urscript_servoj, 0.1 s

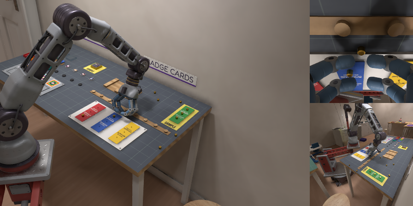R joints 63 38 98 -8 71 78, 495 -432 825, -32 35 -88, -73 -68 0, 15, tips 19 -16 130, 18 15 130, -18 15 130, -18 -15 130. Torso joints 300. Base. Camera -576 -354 1657, 80 -17 -58, -18 -98 5
servoj([1.1022, 0.6619, 1.7164, -0.1377, 1.2417, 1.3621])
rq_move(225)
set_thumb([0.019, -0.016, 0.130])
set_index([0.018, 0.015, 0.130])
set_middle([-0.018, 0.015, 0.130])
set_ring([-0.018, -0.015, 0.130])
set_torso([0.300])
set_base([0.000, 0.000, 0.0000])

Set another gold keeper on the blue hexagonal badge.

servoj([1.1023, 0.6672, 1.7191, -0.1377, 1.2317, 1.3628])
rq_move(224)
set_thumb([0.019, -0.015, 0.130])
set_index([0.018, 0.016, 0.130])
set_base([0.000, 0.000, 0.0003])
